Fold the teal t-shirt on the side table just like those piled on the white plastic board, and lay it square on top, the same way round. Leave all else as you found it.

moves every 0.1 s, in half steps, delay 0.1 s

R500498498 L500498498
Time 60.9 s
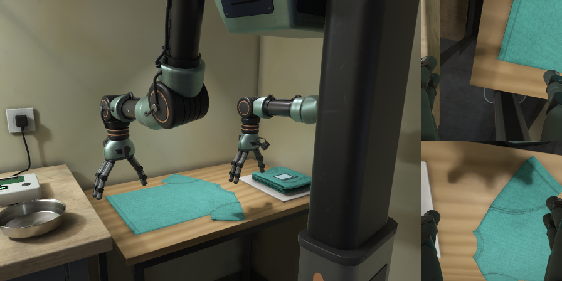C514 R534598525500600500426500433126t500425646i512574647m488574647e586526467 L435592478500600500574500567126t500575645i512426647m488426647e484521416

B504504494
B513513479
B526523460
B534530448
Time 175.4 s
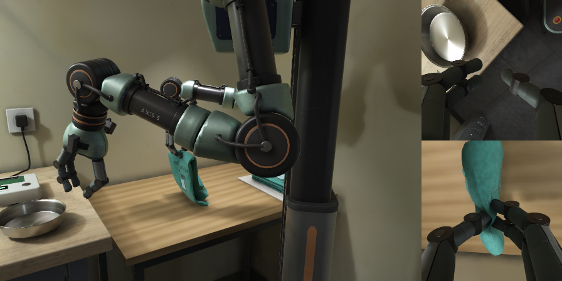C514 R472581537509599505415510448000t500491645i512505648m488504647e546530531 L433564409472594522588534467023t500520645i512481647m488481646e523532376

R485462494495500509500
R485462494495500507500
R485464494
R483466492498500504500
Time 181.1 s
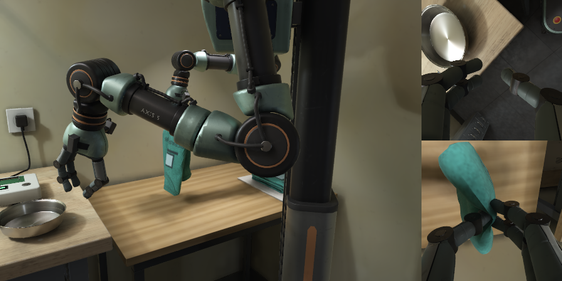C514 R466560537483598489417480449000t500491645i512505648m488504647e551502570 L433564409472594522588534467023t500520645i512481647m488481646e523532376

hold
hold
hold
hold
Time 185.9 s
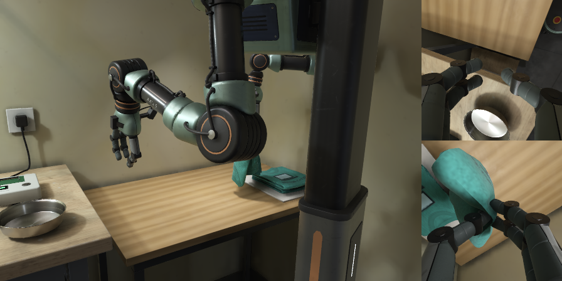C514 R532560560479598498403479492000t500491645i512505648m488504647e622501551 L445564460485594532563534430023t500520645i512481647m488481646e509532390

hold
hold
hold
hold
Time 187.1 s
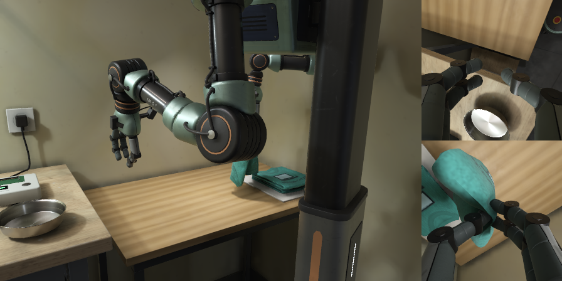C514 R531560560479598498403479492000t500491645i512505648m488504647e622501551 L444564460485594532563534430023t500520645i512481647m488481646e509532390

hold
hold
hold
hold
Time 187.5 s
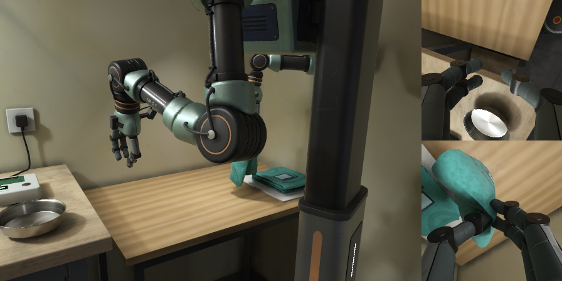C514 R531560560479598498403479492000t500491645i512505648m488504647e622501551 L444564460485594532563534430023t500520645i512481647m488481646e509532390

hold
hold
hold
hold
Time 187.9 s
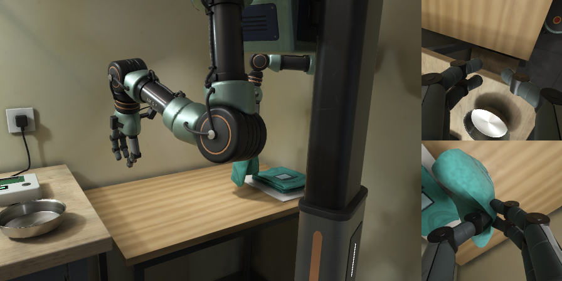C514 R531560560479598498403479492000t500491645i512505648m488504647e622501551 L444564460485594532563534430023t500520645i512481647m488481646e509532390

hold
hold
hold
hold
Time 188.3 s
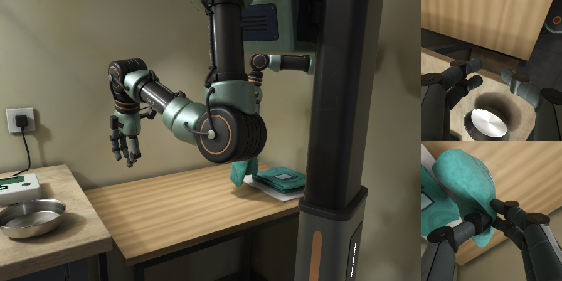C514 R531560560479598498403479492000t500491645i512505648m488504647e622501551 L444564460485594532563534430023t500520645i512481647m488481646e509532390

hold
hold
hold
hold
hold
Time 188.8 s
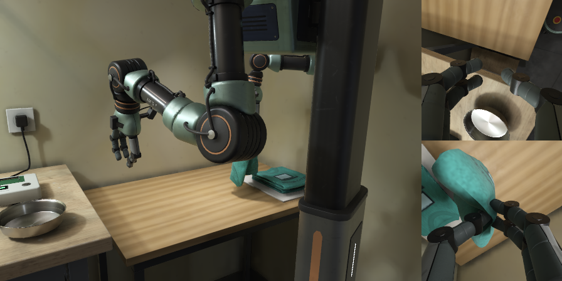C514 R531560560479598498403479492000t500491645i512505648m488504647e622501551 L444564460485594532563534430023t500520645i512481647m488481646e509532390

hold
R497498508500506500500
R494496517500512498500
R493496525498518496500
R493496527498522496500
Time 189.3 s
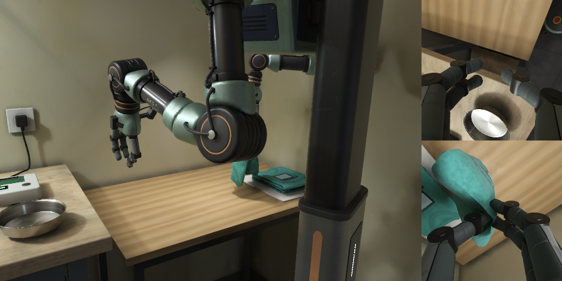C514 R531559562480598499402480497000t500491645i512505648m488504647e620504551 L445564460485594532563534431023t500520645i512481647m488481646e509532390

R490496533498524496500
R490496535500524496500
R490496539498526496500
R489496541499528494500
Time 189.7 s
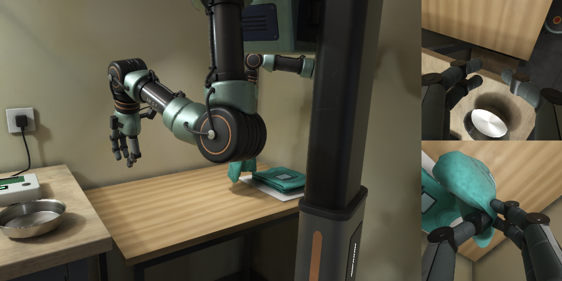C514 R529559570483599501402483514000t500491645i512505648m488504647e615508551 L444564460485594532563534430023t500520645i512481647m488481646e509532390

R487496541499530494500
R487496541501530494500
R489494541501528494500
R490494539498528496500
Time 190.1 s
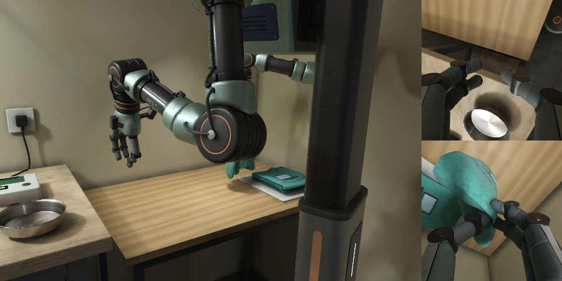C514 R526559579488599503407487534000t500491645i512505648m488504647e606514551 L444564460485594532563534430023t500520645i512481647m488481646e509532390

R490494539498528496500
R490496537500526496500
R490496533500524496500
R490496531500522496500
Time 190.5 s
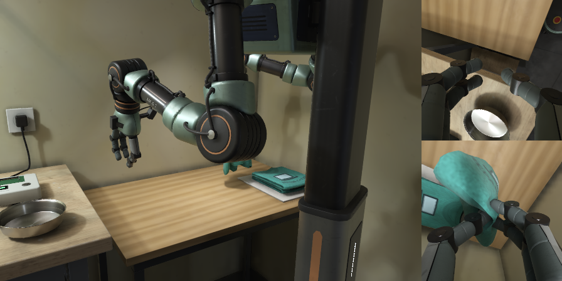C514 R523558587491600504414491551000t500491645i512505648m488504647e598517553 L444564461485594532563534430023t500520645i512481647m488481646e509532390

R491494527500520496500
R494496521500516496500
hold
R502498502500504500500
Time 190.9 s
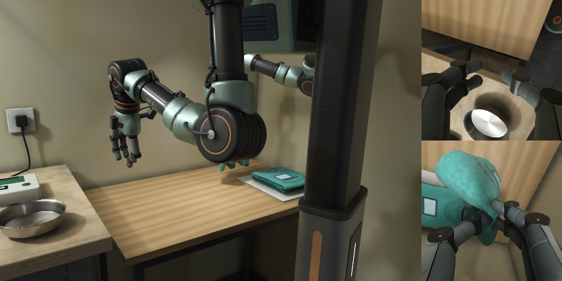C514 R522558592494600505421493561000t500491645i512505648m488504647e593518554 L444564460485594532563534431023t500520645i512481647m488481646e509532390

R502496498
hold
hold
R500498498
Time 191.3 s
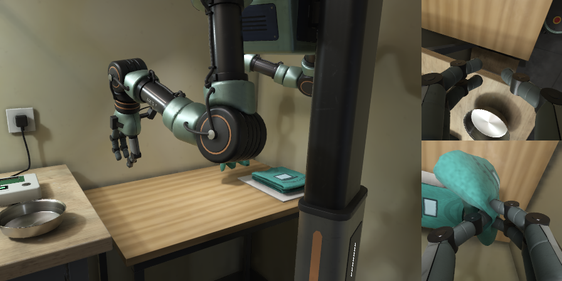C514 R522558593495600505422493562000t500491645i512505648m488504647e593518554 L445564460485594532563534431023t500520645i512481647m488481646e509532390

hold
hold
hold
R500498498
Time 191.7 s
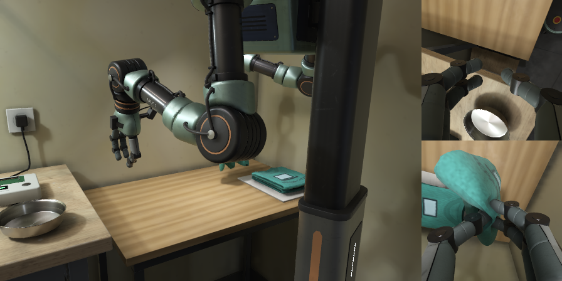C514 R522558593495600505422493562000t500491645i512505648m488504647e593518554 L444564460485594532563534430023t500520645i512481647m488481646e509532390

R496498498500498500500 B500500498
R492498497 B500500496
R488498497500498500500 B499501493
R484498496500496500500 B499501491
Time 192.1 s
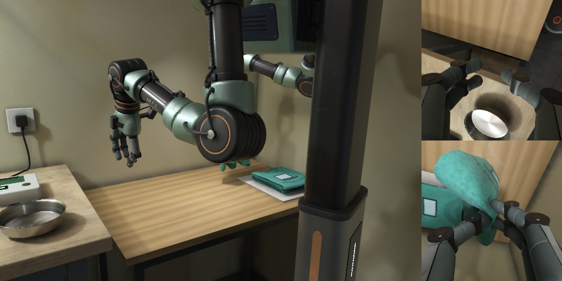C514 R522558593495600504422493562000t500491645i512505648m488504647e592519553 L445564461485594532563534430023t500520645i512481647m488481646e509532390

R478496496500496500500 B499501489
R474496495500496500500 B499501488
R472498495500494500500 B499501487
R468498494500492500500 B499502484
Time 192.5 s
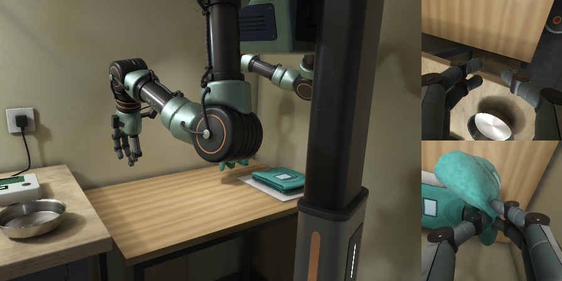C514 R521558593495600504422493562000t500491645i512505648m488504647e588522548 L445564464486594532561534428023t500520645i512481647m488481646e507532391

R466496494500494500500 B499502482
R462498496502494500500 B498502481
R460498493502492500500 B498501481
R458498493500490500500 B498502479
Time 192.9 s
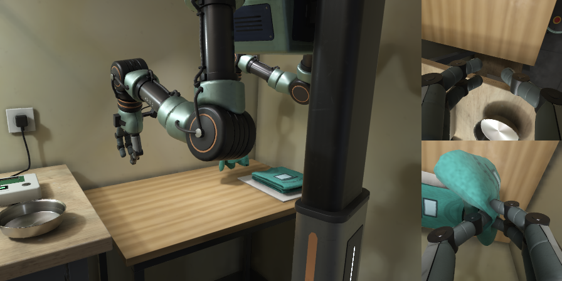C514 R521558593495600505422493562000t500491645i512505648m488504647e583525543 L446564468488594533557534425023t500520645i512481647m488481646e504532393

R458496493500490500500 B499502478
R454498495500490500500 B499502476
R451498492502492500500 B498502476
R451498492500492500500 B498503475
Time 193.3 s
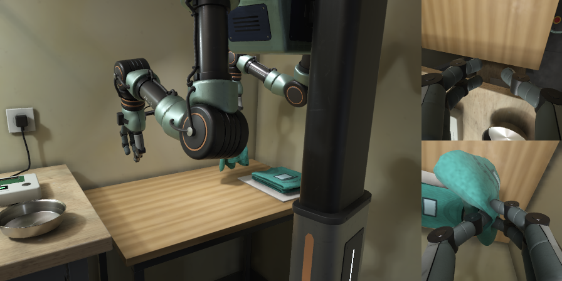C514 R521558593495600504421493561000t500491645i512505648m488504647e579526539 L447564473490594534553534422023t500520645i512481647m488481646e501532394

R451496492500490500500 B498503475
R451496492500490500500 B498502475
R449498492502490500500 B498502474
R451498492502490500500 B498502474
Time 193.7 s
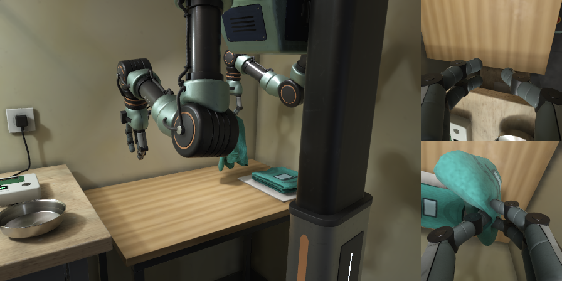C514 R521558593495600504422493562000t500491645i512505648m488504647e572526533 L449564480493594534546534418023t500520645i512481647m488481646e497532397

R452498495500490500500 B498503475
R450498494500490500500 B498502475
R453496493500490500500 B498502476
R455496493500490500500 B498502477
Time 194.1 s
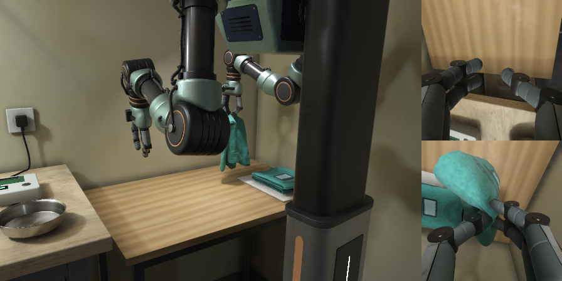C514 R521558593495600504422493562000t500491645i512505648m488504647e568524529 L452564486495594535540534415023t500520645i512481647m488481646e493532400

R456498495500490502500 B498503477
R458498493502492502500 B498502478
R460496493502492500500 B499502479
R462498494500494500500 B499502481
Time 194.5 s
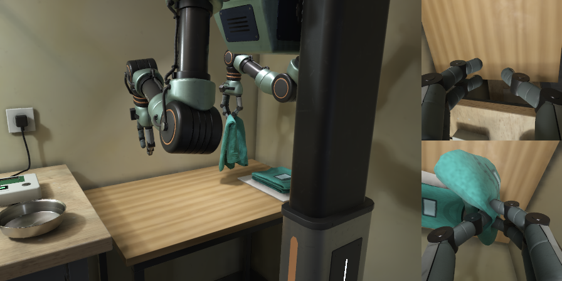C514 R521558593494600505422493562000t500491645i512505648m488504647e566522526 L454564491497594535535534412023t500520645i512481647m488481646e490532403

R466498496500494500500 B499502483
R470498497500494500500 B498501485
R475498493500494500500 B499501486
R478496496500496500500 B499501488
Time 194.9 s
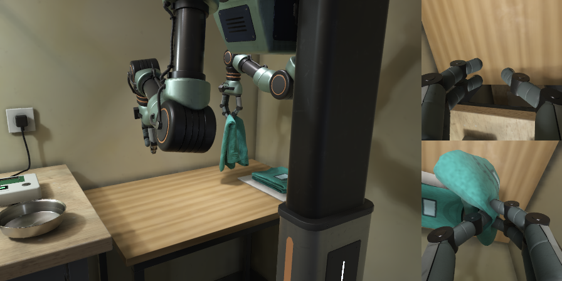C514 R521558593495600504422493562000t500491645i512505648m488504647e564520524 L456564495499594535530534411023t500520645i512481647m488481646e488532405

R480496496500496500500 B499501489
R484498498500496500500 B499501491
R490498497 B500501493
R492498497 B500500495
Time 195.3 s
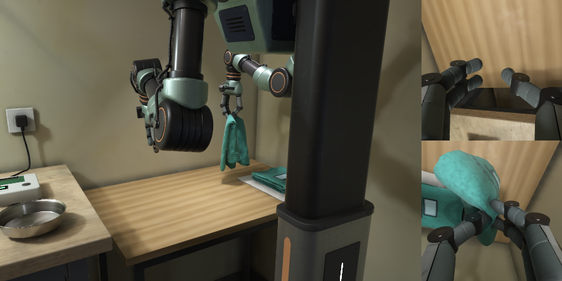C514 R521558593495600504422494562000t500491645i512505648m488504647e563519524 L458564497500594535528534410023t500520645i512481647m488481646e487532406

hold
hold
hold
hold
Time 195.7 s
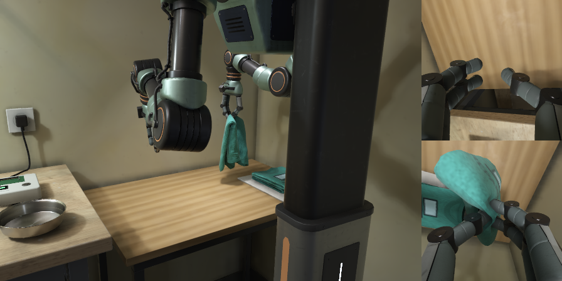C514 R521558593495600504422493562000t500491645i512505648m488504647e563519523 L458564498500594535527534410023t500520645i512481647m488481646e487532406

hold
hold
hold
hold
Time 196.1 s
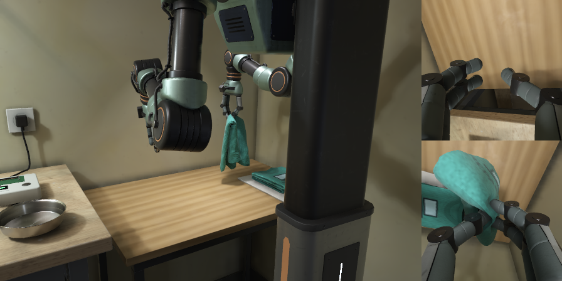C514 R521558593495600504422493562000t500491645i512505648m488504647e563519523 L458564498500594535527534410023t500520645i512481647m488481646e487532406

hold
hold
hold
hold
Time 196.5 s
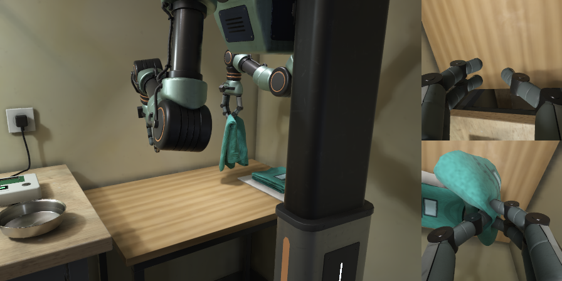C514 R521558593495600504422493562000t500491645i512505648m488504647e563519523 L458564498500594535527534410023t500520645i512481647m488481646e487532406

hold
hold
hold
hold
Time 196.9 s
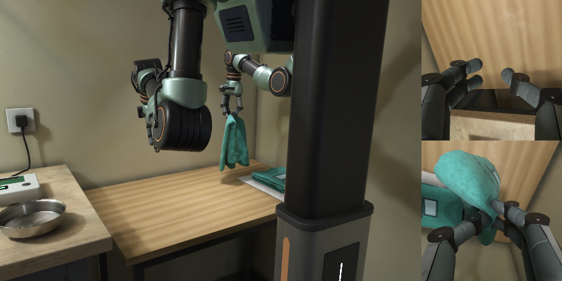C514 R521558593495600504422494562000t500491645i512505648m488504647e563519523 L458564498500594535527534410023t500520645i512481647m488481646e487532406

hold
hold
hold
hold
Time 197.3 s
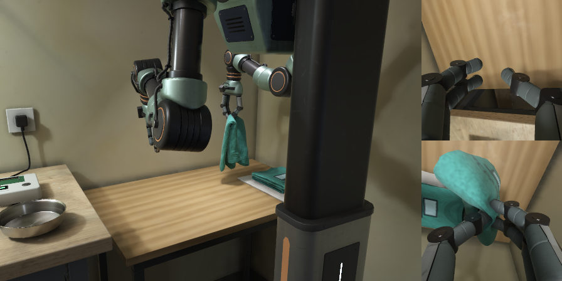C514 R521558593495600504422493562000t500491645i512505648m488504647e563519523 L458564498500594535527534410023t500520645i512481647m488481646e487532406

hold
hold
hold
hold
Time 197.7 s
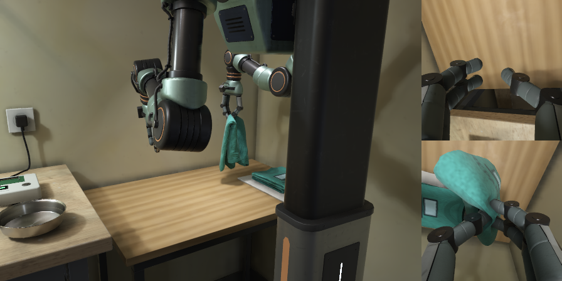C514 R521558593495600504422493562000t500491645i512505648m488504647e563519523 L458564498500594535527534410023t500520645i512481647m488481646e487532406

R507498509500504500500
R512498519500506500500
R517498528500508500500
R521498531498510498500
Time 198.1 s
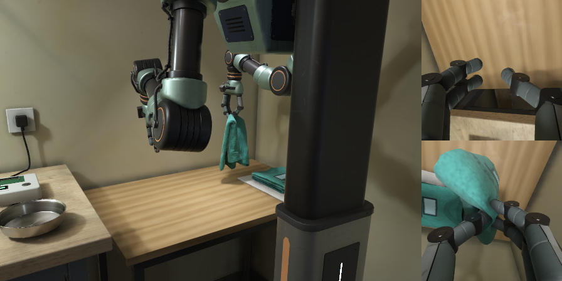C514 R523558596495600504424494565000t500491645i512505648m488504647e565517526 L458564498500594535527534410023t500520645i512481647m488481646e487532406

R522498533498512498500
R526500537500514500500
R528502537500514500500
R532502538498514500500
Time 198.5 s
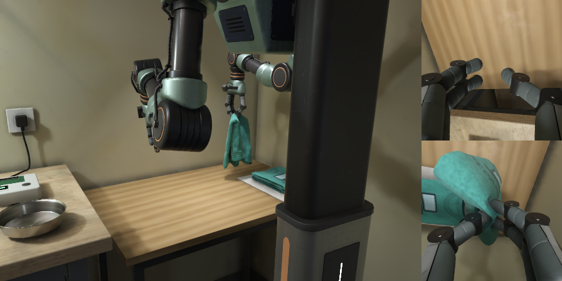C514 R528559604497600503430495572000t500491645i512505648m488504647e567514533 L458564498500594535527534410023t500520645i512481647m488481646e487532406

R534504538498514498500
R538508535498514498500
R539510531498512498500
R543512529500512500500
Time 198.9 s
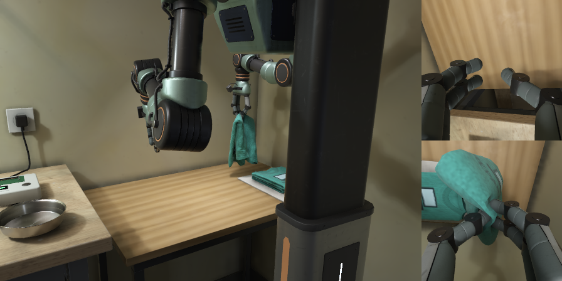C514 R535561612498600502437497578000t500491645i512505648m488504647e571510539 L458564498500594535527534410023t500520645i512481647m488481646e487532406

R543512525500510500500
R544514523498510498500
R542512521498508498500
R538512518498508498500
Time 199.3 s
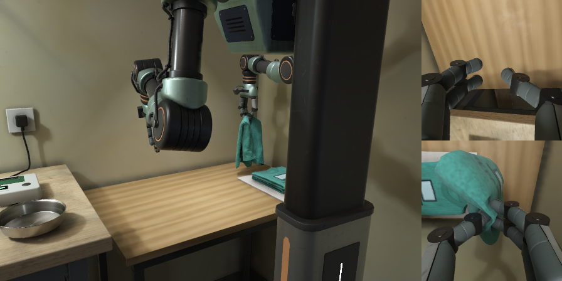C514 R544564617499600501443499582000t500491645i512505648m488504647e575508543 L458564498500594535527534410023t500520645i512481647m488481646e487532406

R533512514498506500500
R527508511500506500500
R517504506
hold
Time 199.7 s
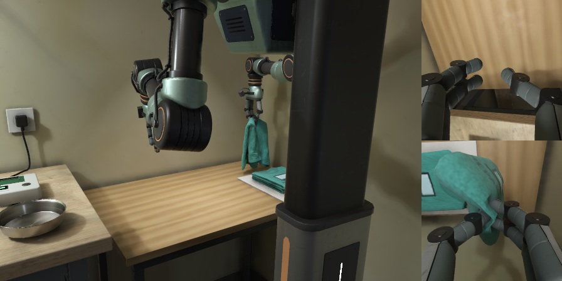C514 R549566620500600500446500584000t500491645i512505648m488504647e578506545 L458564498500594535527534410023t500520645i512481647m488481646e487532406

hold
hold
hold
hold
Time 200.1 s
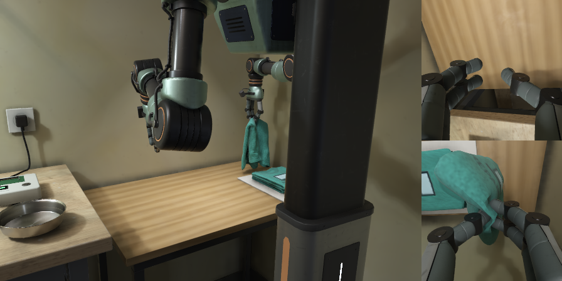C514 R549566620500600500446500584000t500491645i512505648m488504647e578506545 L458564498500594535527534410023t500520645i512481647m488481646e487532406

hold
hold
hold
hold
